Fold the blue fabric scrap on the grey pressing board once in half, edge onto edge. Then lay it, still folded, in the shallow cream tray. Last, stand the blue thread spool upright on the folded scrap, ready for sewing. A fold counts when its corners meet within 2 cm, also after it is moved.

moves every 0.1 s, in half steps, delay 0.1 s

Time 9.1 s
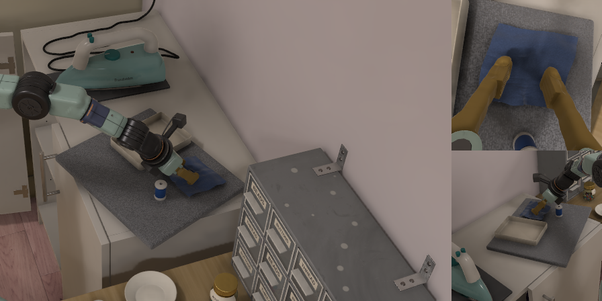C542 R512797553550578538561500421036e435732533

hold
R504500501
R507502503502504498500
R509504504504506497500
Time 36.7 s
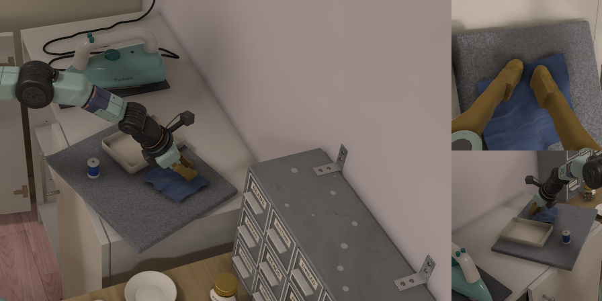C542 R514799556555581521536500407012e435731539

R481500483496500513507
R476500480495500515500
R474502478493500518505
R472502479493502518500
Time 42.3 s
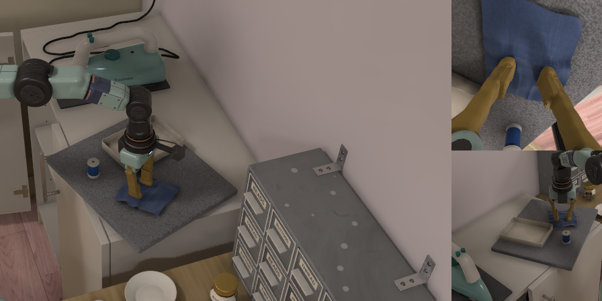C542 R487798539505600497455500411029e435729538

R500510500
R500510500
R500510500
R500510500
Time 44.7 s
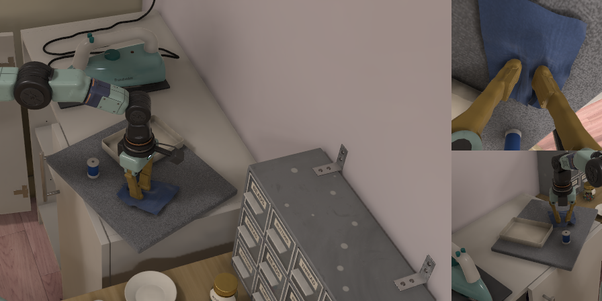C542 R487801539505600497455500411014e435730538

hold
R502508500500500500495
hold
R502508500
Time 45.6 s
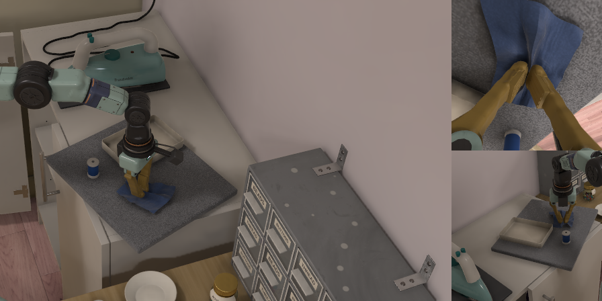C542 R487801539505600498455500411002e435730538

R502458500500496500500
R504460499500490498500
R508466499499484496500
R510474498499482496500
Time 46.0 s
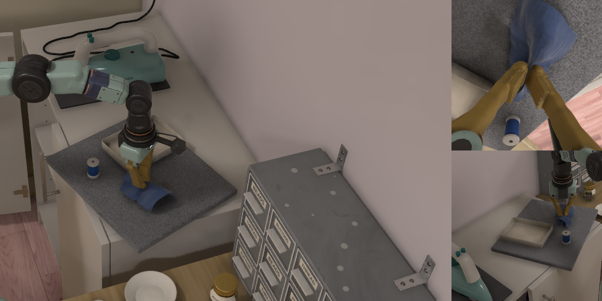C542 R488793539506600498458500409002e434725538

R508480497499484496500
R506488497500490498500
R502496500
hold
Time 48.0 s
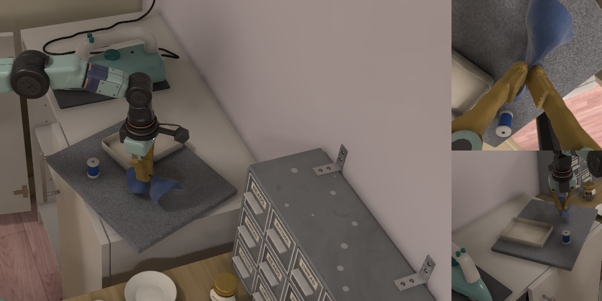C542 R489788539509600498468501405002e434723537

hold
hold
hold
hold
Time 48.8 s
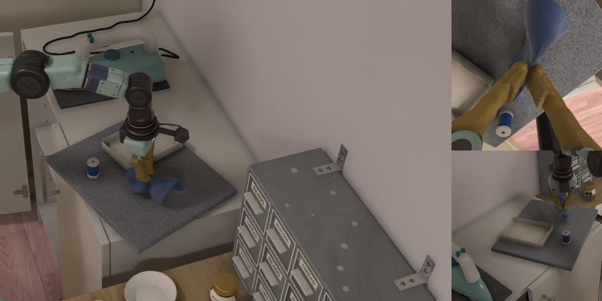C542 R489788539509600498468501405002e434723537

hold
hold
hold
hold
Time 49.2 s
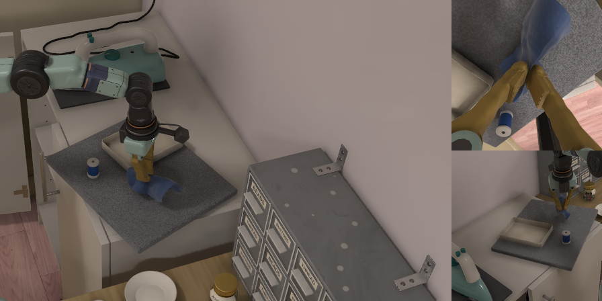C542 R489788539509600498468501405002e434723537

hold
hold
hold
hold
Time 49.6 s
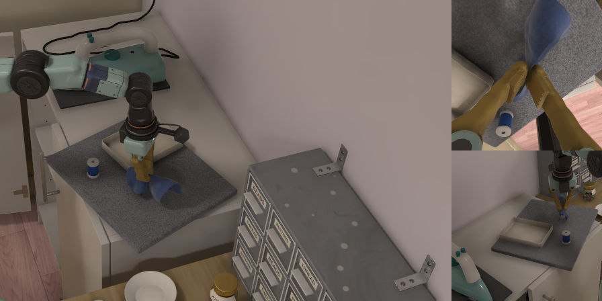C542 R489788539508600498468501405001e434723537

hold
hold
hold
hold
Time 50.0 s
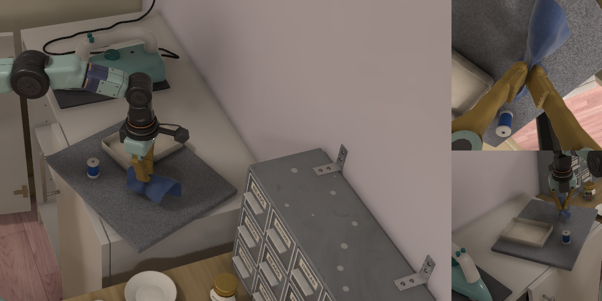C542 R489788539508600498468501405002e434723537

hold
hold
hold
hold
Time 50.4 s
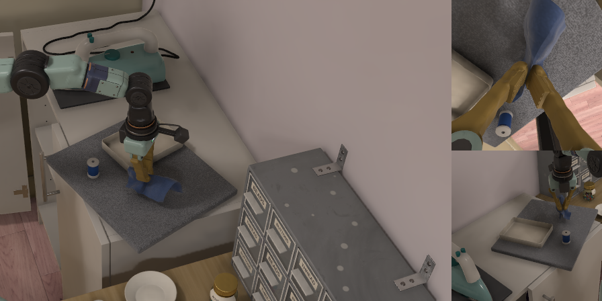C542 R489788539508600498468501405002e434724537

hold
hold
hold
hold
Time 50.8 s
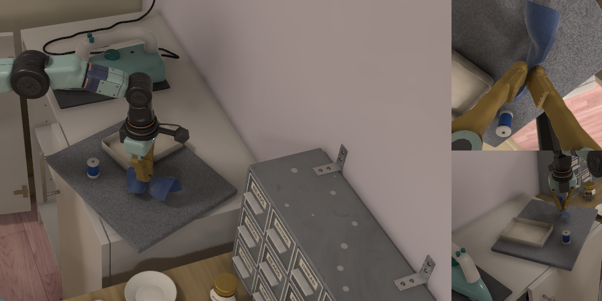C542 R489788539508600498468501405002e434723537

hold
hold
hold
hold
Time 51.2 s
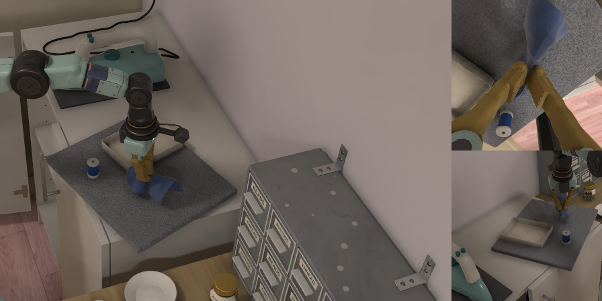C542 R489788539509600498468501405002e434723537

hold
hold
hold
hold
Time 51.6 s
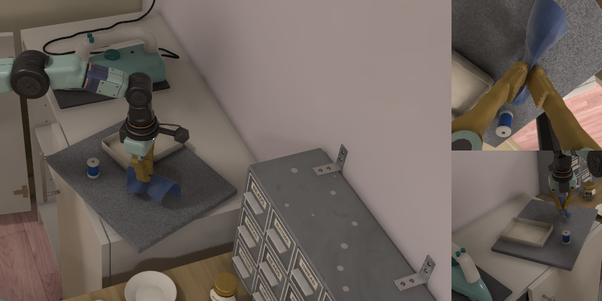C542 R489788539509600498468501405002e434723537

R502500498500498500500
R502502487500492498500
R505502475499484496500
R507502462499476496500
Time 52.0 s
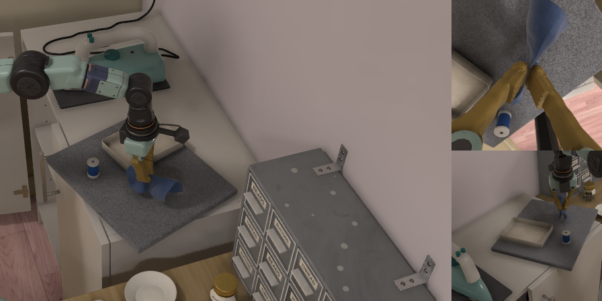C542 R490788538509600498470501404002e434723537

R510504453497472496500
R508504458497476496500
R506504468497480496500
R503510493498482498500
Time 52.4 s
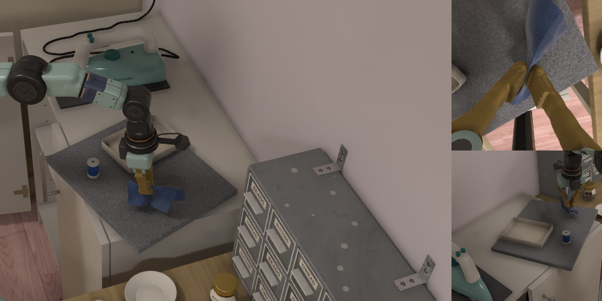C542 R491789529512599499488500401002e434723532

R501516518498482500500
R502520534498480500500
R503522538498476500500
R501522540498472500500
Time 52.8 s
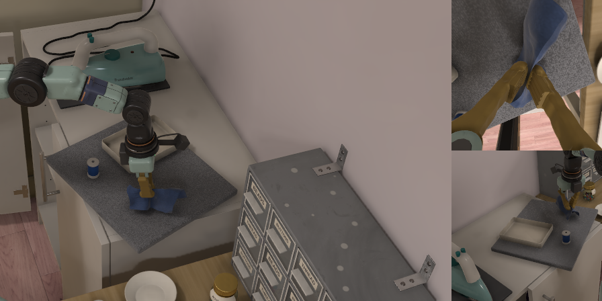C542 R492792531513599499502499400002e434725533

R501518538498468498500
R501514538498466498500
R501512536498466498500
R500512535498466498500
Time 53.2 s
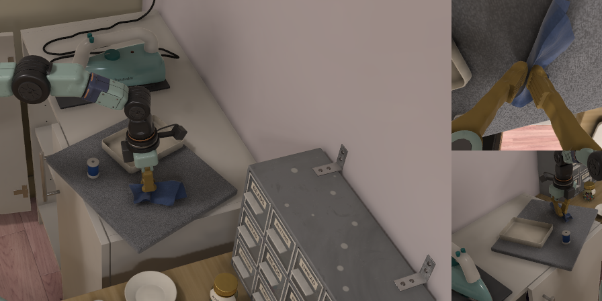C542 R492796539513599500524497403002e434726537

R500512533498466498500
R497510529498464500500
R497508527498466500500
R496508525496468501500
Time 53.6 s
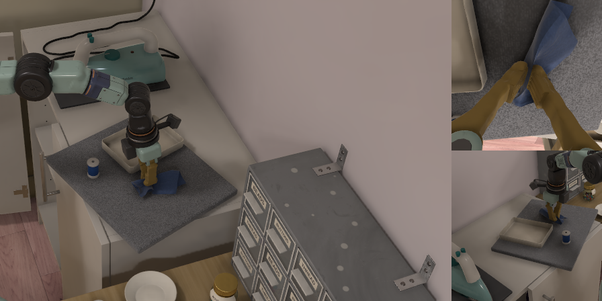C542 R491798546513599501548495413002e434727540

R496508523496472501500
R497506515498482500500
R499502504
hold
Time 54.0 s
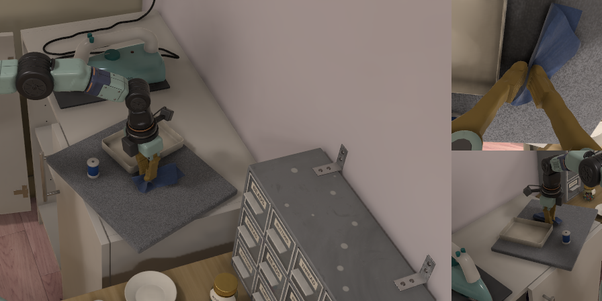C542 R491800551513599501564493424002e434728543

hold
R500498500500500500516
R498496502
R498496502
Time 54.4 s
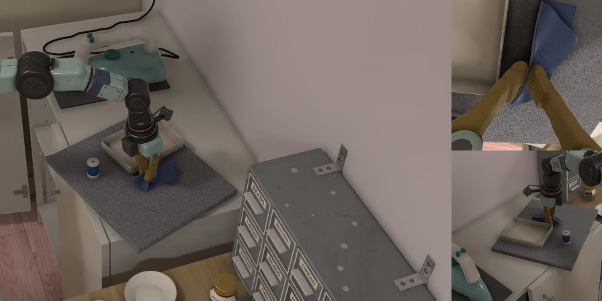C542 R491799551513599501565492424002e434728543

R500496500
R500494500
R498490500
R498474500
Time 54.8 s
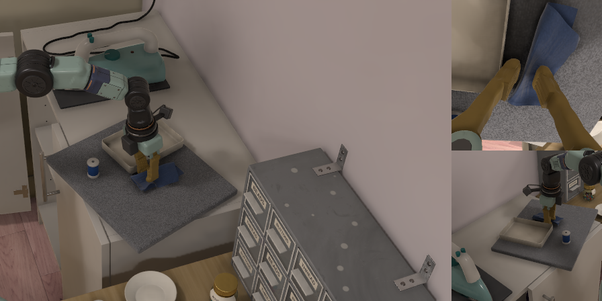C542 R490798551513599501565493424018e434727543

R500458498
R504454487
R504460477
R503476481
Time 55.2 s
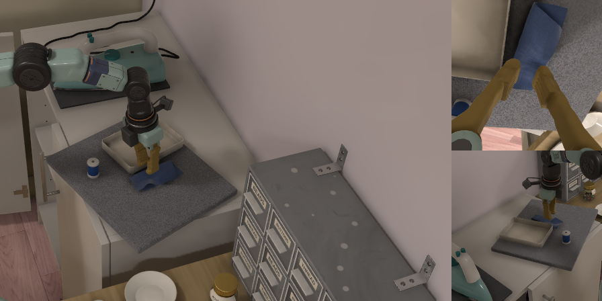C542 R491791550513599502565492424018e433723542

hold
hold
hold
hold
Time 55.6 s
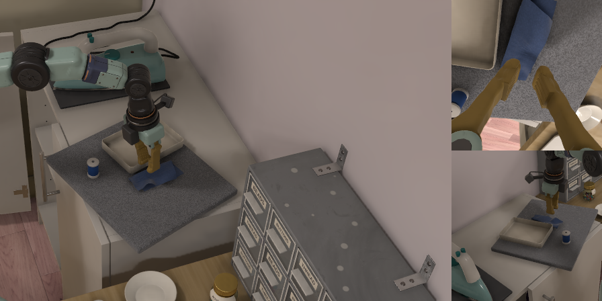C542 R491788548513599502565493424018e433722541

R494518491506506501492
R487538486513510502489
R489544486513510502500
R495540493508508501500
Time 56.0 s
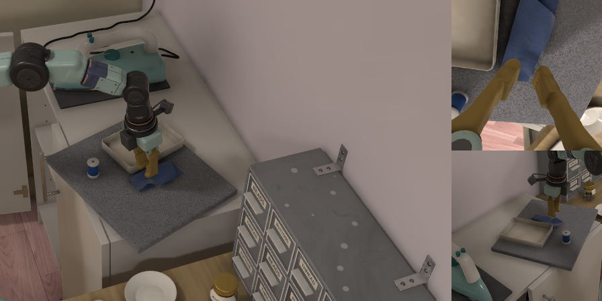C542 R490792546513599505562496421018e433721539

R500534500
R505528503
R507516505
R509506506
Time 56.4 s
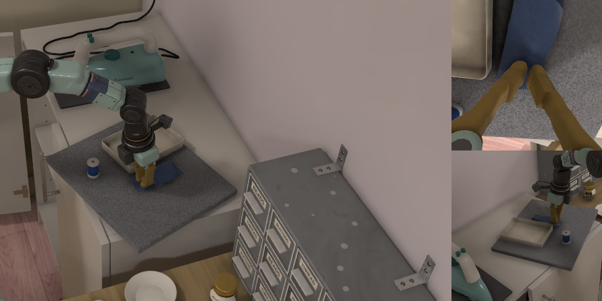C542 R489799546512599509559500419003e434724538

R508500509
R507500507
R505500505
hold
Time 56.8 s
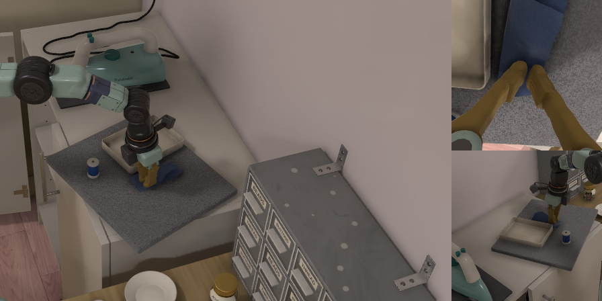C542 R491800547512599508559499419003e435728539

hold
hold
R502498500
R504498501
R505496503502500500500
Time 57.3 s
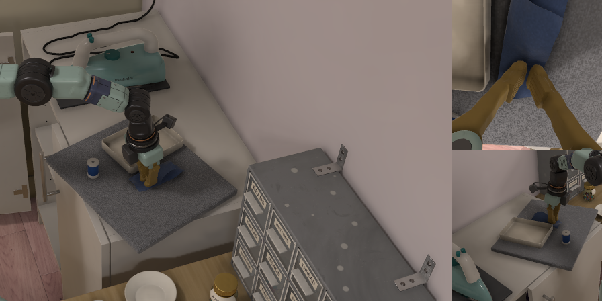C542 R491800548513599509559500419003e435729539

R505492503
R504484501502500498500
R502480502
R500472502
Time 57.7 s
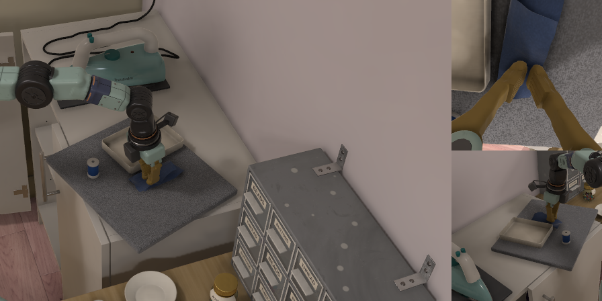C542 R492798548513599510559500419003e435730539

R499468504
R498478502
hold
hold
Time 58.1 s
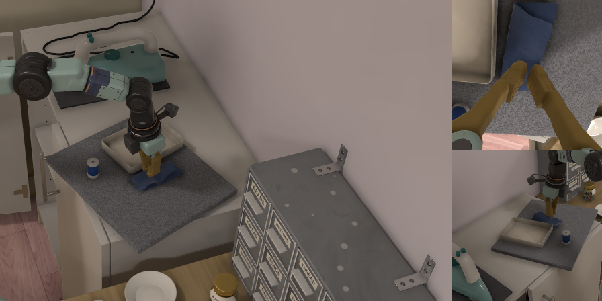C542 R492793549514599510559500419003e434726539

hold
R507502507503504495500
R514504512506508489500
R521506514510512486500
R523510516510512486500
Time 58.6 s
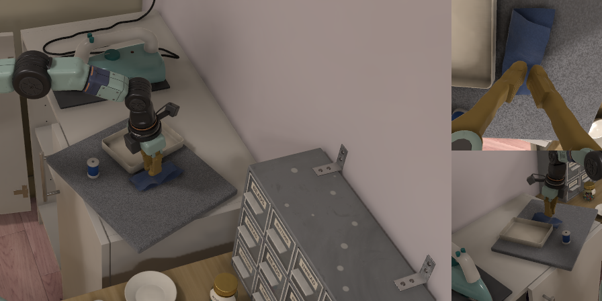C542 R494793550517598511557499418003e434724539

R519516513508508490500
R512522508503504495500
R507524505
R505522503
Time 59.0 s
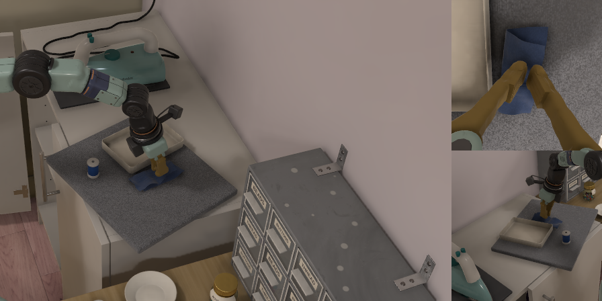C542 R497796553525596515551500414003e434725539

R505514503
R505506503
R507502503
R505500503
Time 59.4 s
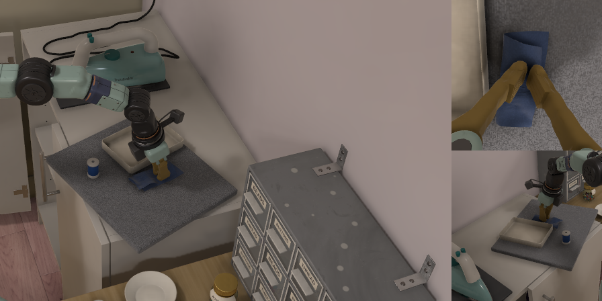C542 R498800553525596515551500414003e435730540

hold
hold
hold
R504500499502500498500
R506500501
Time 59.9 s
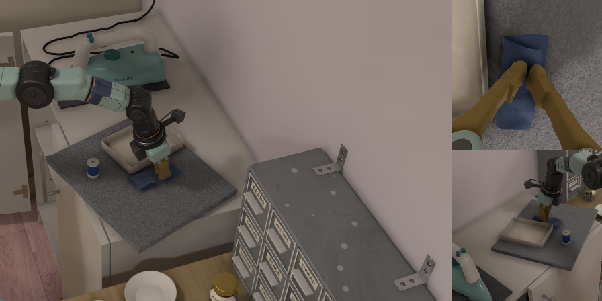C542 R499800554525596515551500414003e435732540

R506496501502500498500
R504492501500500498506
R502478498500500500500
R497466496500498502540
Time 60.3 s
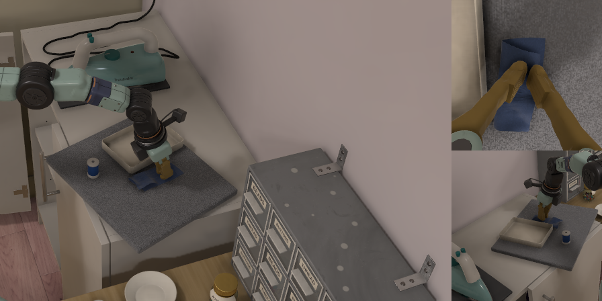C542 R500799554527595516551500414003e435732540

R492472487498492502540
R488486480498486502540
R491496483498490502522
hold
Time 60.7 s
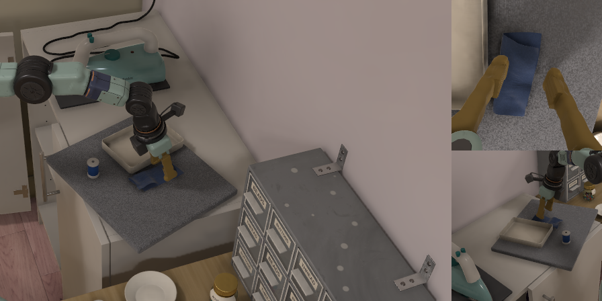C542 R499794552525596516556500417048e434727538

hold
hold
R500512500
R500522498
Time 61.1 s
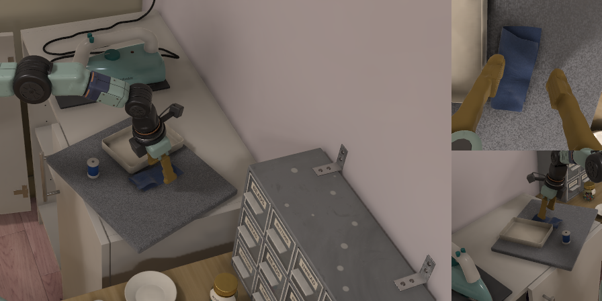C542 R498794551524596516557500418052e434727538

R500526500
R500526500
R500516498
R499506494500498500500
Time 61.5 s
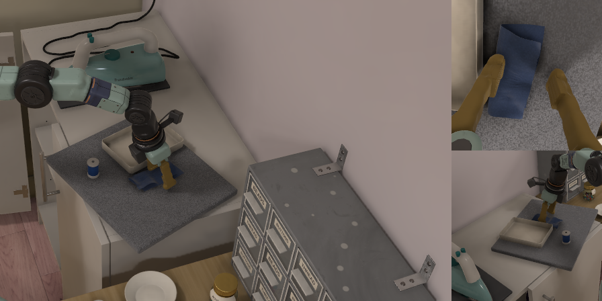C542 R498799551524596516557500418052e435730538

R496500489500494500500
R495500483498492502500
R494500477498492502500
R493500475498492502500
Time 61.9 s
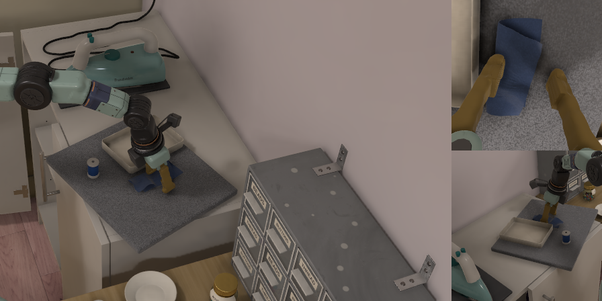C542 R498799548523596517560500420052e435730537

R492500477498492502500
R492500479498492502500
R495500487
hold
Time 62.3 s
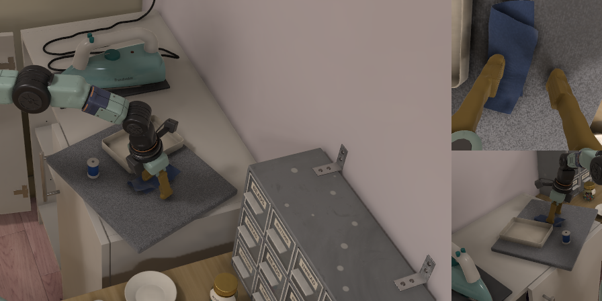C542 R496799544520596517565500424052e435730534

hold
hold
R502500502
R505498503
R509498504502500498500
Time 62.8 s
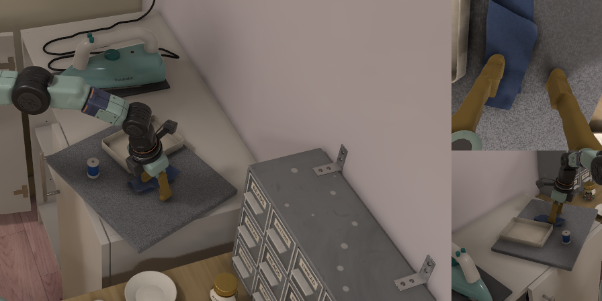C542 R496800543520597517565500424052e435730534

R509496506503500495500
R507484505503500495500
R503472504502500498484
R493470505497500505500
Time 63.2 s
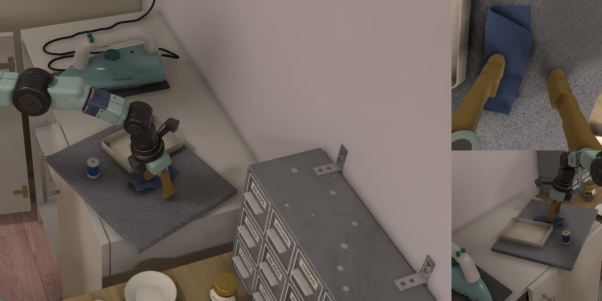C542 R498798544522596519565500424052e435730534

R482474511492500510468
R477482517490500512500
R476492515492500512500
R485498509495500507500
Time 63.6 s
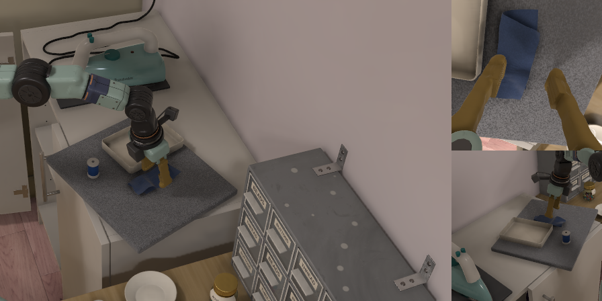C542 R495793546517598514565500424040e435727536

hold
R498500500
hold
hold
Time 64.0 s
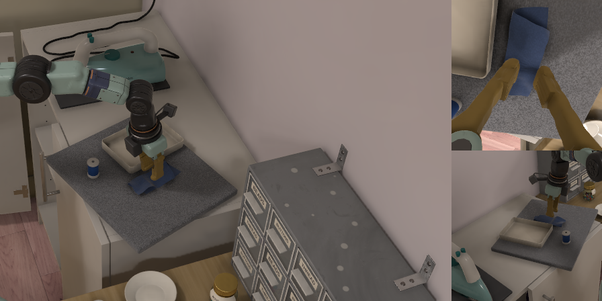C542 R493792547514598512565500424020e434726538

hold
hold
R482506501498494502504
R466514502496490503500
R470520503
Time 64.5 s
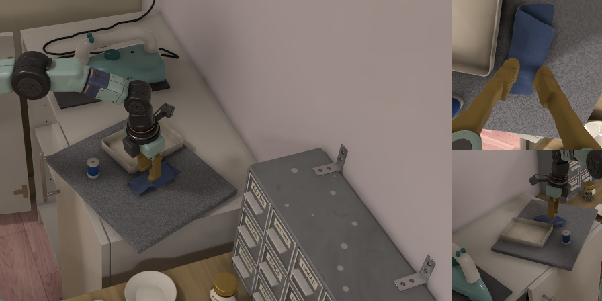C542 R491793547513599512567500426020e434724538

R486524503
R498526502
R500526502500498502500
R503516504
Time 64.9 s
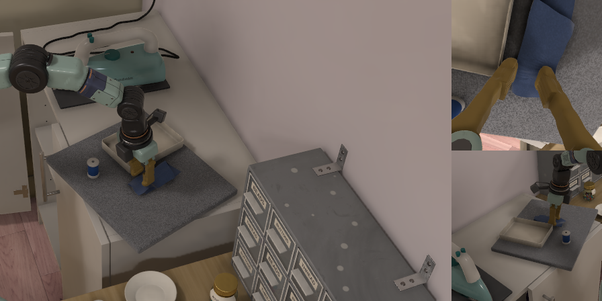C542 R488798548512599511568500427024e433721538

R505506505500500500500
R507502507
R508500509
hold
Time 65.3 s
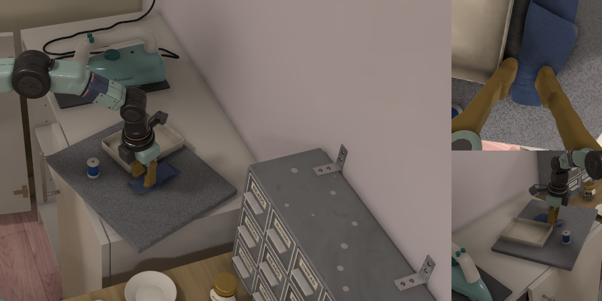C542 R489800549512599511569500427024e434725539

R502500502
hold
hold
R505500503502500498500
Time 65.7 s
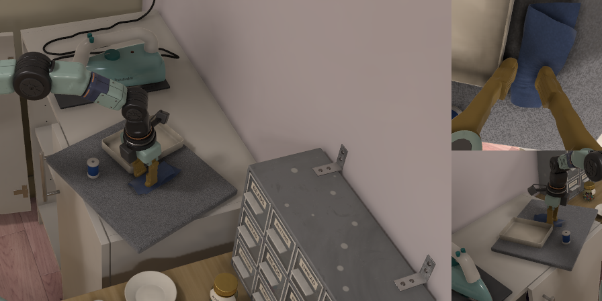C542 R489800550512599511569500427024e434726539

R507500505504500497500
R509500506504500497500
R507500507504500497500
R505500505502500498500
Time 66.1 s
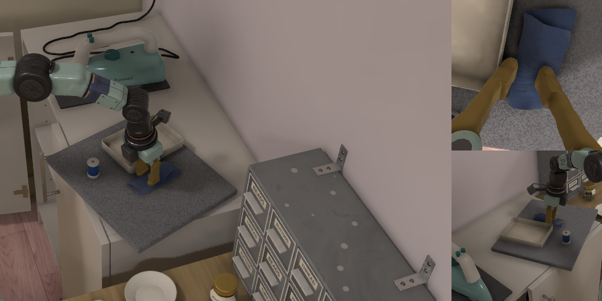C542 R491800551513598513569500427024e434727539

hold
hold
R500500500500500500493
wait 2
R500502500
hold
R500500500500500500504
hold
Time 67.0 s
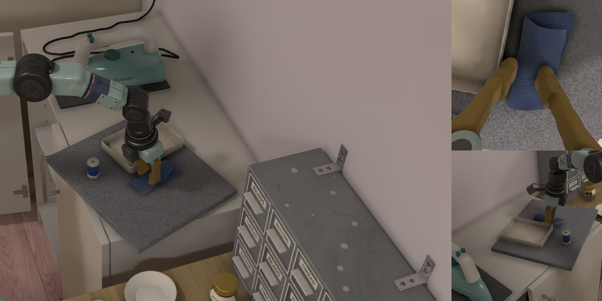C542 R491800551514598514569500427024e434727539

hold
hold
hold
hold
hold
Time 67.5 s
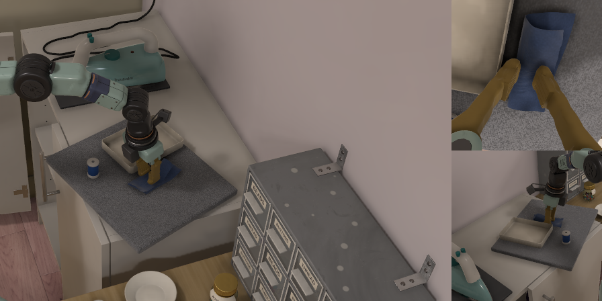C542 R491800551514598514569500427018e434727539

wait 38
R500500498500500500493
R502500498
R503502495500500500491
R505502495
R505502495500500500494
R505502495
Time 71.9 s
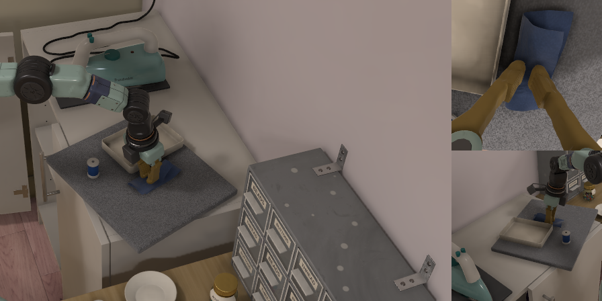C542 R492800551514598514569500427007e435728539

R505502495
R505502495
R505502495
hold
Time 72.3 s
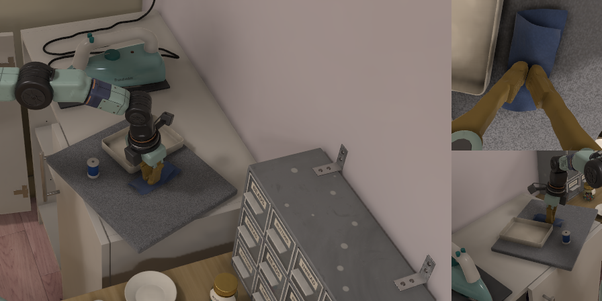C542 R493801550514598514569500427001e435731538

hold
hold
R500494498498500500522
R497488496498500502500
